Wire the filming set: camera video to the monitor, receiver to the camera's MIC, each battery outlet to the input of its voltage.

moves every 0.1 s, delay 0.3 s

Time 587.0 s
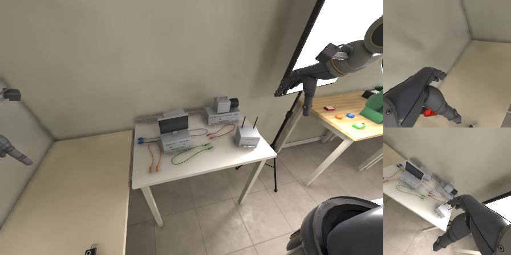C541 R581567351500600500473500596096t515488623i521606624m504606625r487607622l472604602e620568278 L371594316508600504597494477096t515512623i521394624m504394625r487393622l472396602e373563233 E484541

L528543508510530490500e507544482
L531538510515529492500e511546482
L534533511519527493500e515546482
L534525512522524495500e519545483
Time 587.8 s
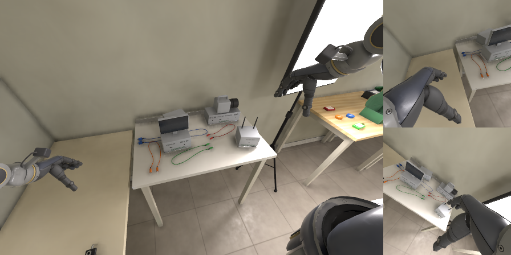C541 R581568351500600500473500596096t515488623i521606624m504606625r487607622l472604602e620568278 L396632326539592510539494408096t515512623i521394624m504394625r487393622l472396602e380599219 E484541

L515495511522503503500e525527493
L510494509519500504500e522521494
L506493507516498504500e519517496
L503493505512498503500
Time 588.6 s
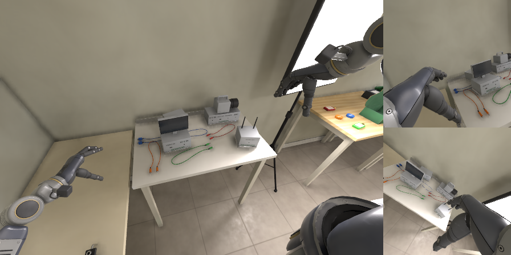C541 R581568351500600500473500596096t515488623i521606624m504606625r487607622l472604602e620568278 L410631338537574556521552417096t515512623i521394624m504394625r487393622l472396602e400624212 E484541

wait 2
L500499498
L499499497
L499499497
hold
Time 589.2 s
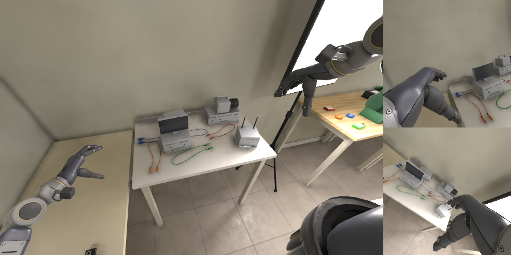C541 R581568351500600500473500596096t515488623i521606624m504606625r487607622l472604602e620568278 L410630339535571561521558421096t515512623i521394624m504394625r487393622l472396602e402626211 E484541

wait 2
R500500499
R499505502501499501500
R497513507502498503500e500510499
R496522512502498505500e500517498
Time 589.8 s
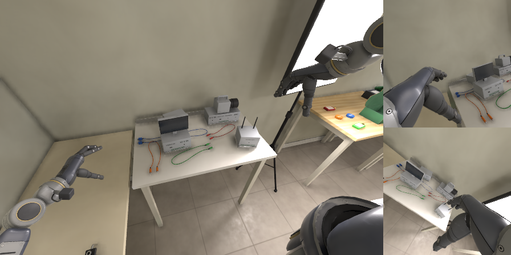C541 R581568351500600500473500596096t515488623i521606624m504606625r487607622l472604602e620568278 L410630339535571561521558421096t515512623i521394624m504394625r487393622l472396602e402626211 E484541

R494530516503497507500e499525497
R490537519504496508500e497529498
R485544520505496509500e495534497
R479549520507496511500e493539494
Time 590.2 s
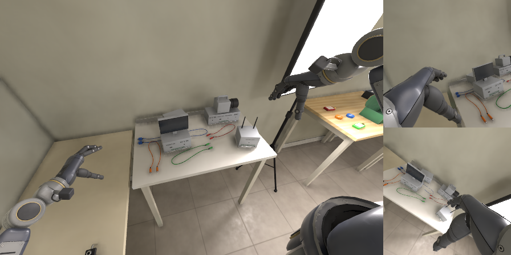C541 R579575356494600502471496596096t515488623i521606624m504606625r487607622l472604602e620572278 L410630339535571561521558421096t515512623i521394624m504394625r487393622l472396602e402625211 E484541

R474551518508496512500e490542492
R468552515509496512500e487543490
R461550512509496513500e484542490
R457546508509497514500e481541490
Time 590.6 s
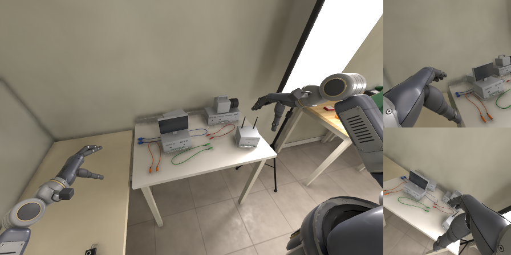C541 R571596366478597509466484593096t515488623i521606624m504606625r487607622l472604602e618587276 L410630339535571561521557421096t515512623i521394624m504394625r487393622l472396602e402626211 E484541

R454541504510498513500e478539489
R453533500510499513500e477536489
R454526497509499512500e478531490
R458519495507500511500e479526491
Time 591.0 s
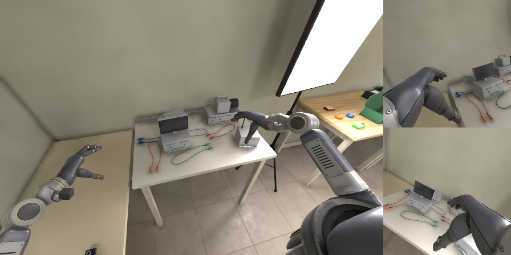C541 R553618372459589520466465587096t515488623i521606624m504606625r487607622l472604602e611606271 L410630339535571561521557421096t515512623i521394624m504394625r487393622l472396602e402626211 E484541

R464513495506501510500e481521492
R471508495505501508500e484516494
R479505495504500505500e488511496
R488502496503500503500e493506498
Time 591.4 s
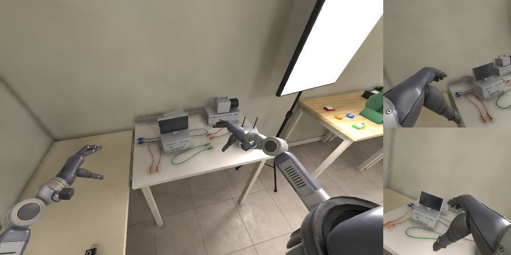C541 R532628371444577530474449582096t515488623i521606624m504606625r487607622l472604602e602620267 L410630339535571561521558421096t515512623i521394624m504394625r487393622l472396602e402626211 E484541

R496500498
R500500499500500501500
hold
hold
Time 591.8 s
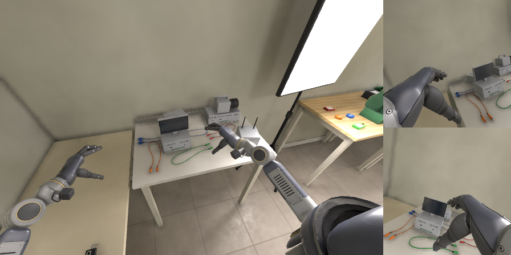C541 R525630370439571535478443579096t515488623i521606624m504606625r487607622l472604602e596625264 L410630339535571561521557421096t515512623i521394624m504394625r487393622l472396602e403626211 E484541

hold
hold
R500499498
R501499498
R501499498
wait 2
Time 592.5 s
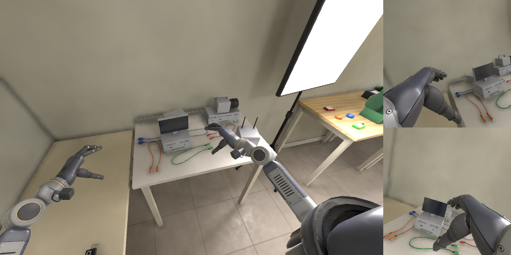C541 R524630370439571535478443579096t515488623i521606624m504606625r487607622l472604602e596626264 L410630339535571561521558421096t515512623i521394624m504394625r487393622l472396602e403626211 E484541

hold
Li499500500m500504500
Li498500500m500524497r500516501l500505502
Li496500500m501550480r500543492l502529507
Li495500500m502553456r502561465l506557491
Lm502532458r503546448l507557463
Lm501511476l504530455
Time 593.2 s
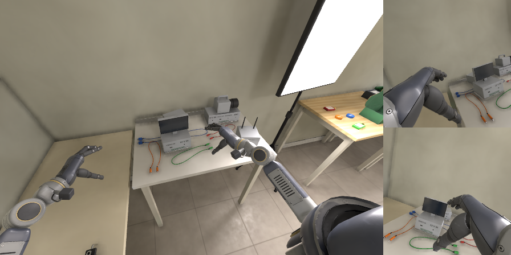C541 R524630370439571535478443579096t515488623i521606624m504606625r487607622l472604602e596626264 L410630339535571561521557421096t515512623i520394624m504403625r487398622l472397603e402626211 E484541

Lr501503482l500506469
Lm500501495l500500491
Lr500499496l501500496
Ri499500500m500496500
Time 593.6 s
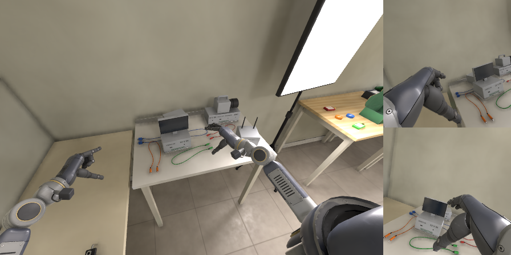C541 R524630370439571535478443579096t515488623i521606624m504606625r487607622l472604602e596626264 L410630339535571561521557421071t515512623i515396624m506456579r490461573l479462572e403626211 E484541

Ri497500500m500476497r500484501l500495502 Lr500500498
Ri496500500m501450480r500456492l502471507 Lr500500499
Ri496500500m502447456r502439465l506443491
Ri497500500m502468458r503455448l507443463
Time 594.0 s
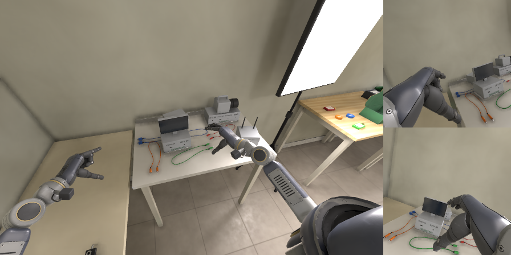C541 R524630370439571535478443579096t515488623i521606624m504605625r487607622l472604602e596626264 L410630339535571561521558421071t515512623i515396624m506456575r490460567l479461561e403626211 E484541

Rm501489476l504470455
Rl500494469
Rm500499495l500500491
Rr500501496l501500496
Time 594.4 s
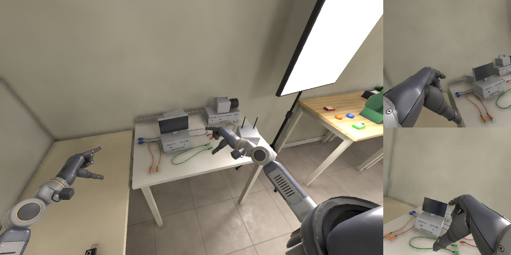C541 R524630370439571535478443579073t515488623i516605624m506546585r489542587l478545592e596626264 L410630339535571561521558421071t515512623i515396624m506457575r490460566l479461560e402626211 E484541

E513513
Rr500500498 E536535
Rr500500499 E557556
E560559
